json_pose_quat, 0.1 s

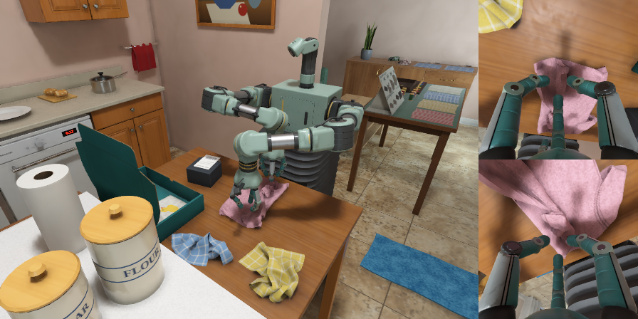R 384 54 94, 0 0 -100, -87 -50 0, 32, tips 0 -24 147, 21 12 147, -21 12 146. L 580 78 84, 0 0 -100, 71 -71 0, 32, tips 0 24 147, 21 -12 147, -21 -12 147. Base. Camera 1210 536 710, -68 -54 -50, -61 79 -1
{"right": {"position": [0.384, 0.054, 0.094], "rotation": [0.001, 0.865, -0.502, 0.002], "gripper": 0.032, "thumb": [0.000, -0.024, 0.147], "index": [0.021, 0.012, 0.147], "middle": [-0.021, 0.012, 0.146]}, "left": {"position": [0.580, 0.078, 0.084], "rotation": [0.000, 0.924, 0.382, -0.001], "gripper": 0.032, "thumb": [0.000, 0.024, 0.147], "index": [0.021, -0.012, 0.147], "middle": [-0.021, -0.012, 0.147]}, "base": [0.000, 0.000, 0.000]}

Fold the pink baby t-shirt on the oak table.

{"right": {"position": [0.386, 0.053, 0.084]}, "left": {"position": [0.580, 0.079, 0.075]}}
